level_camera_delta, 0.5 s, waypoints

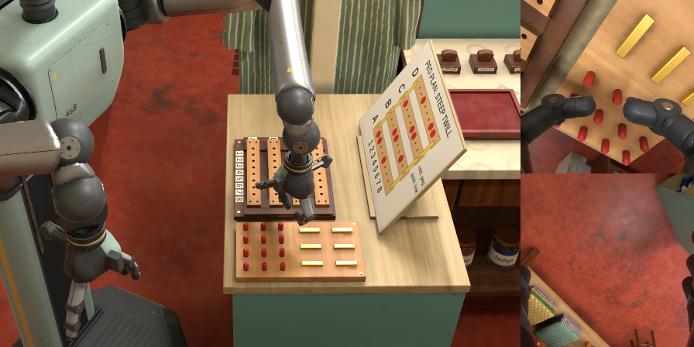R -254 1018 811, 0 100 0, 44 0 90, 126, tips 0 -75 145, 23 74 147, 0 74 147, -23 74 147. L 84 1234 1227, -4 100 5, 54 7 -84, 20, tips 0 21 128, 23 -99 132, 0 -16 130, -23 -101 130. Base. Camera 1300, 1 67 74, 100 -1 0

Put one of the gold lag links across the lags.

R500500500t500500500i500500500m500500500r500500500 L542509411501558500499t500498501i500496496m500499500r500498498
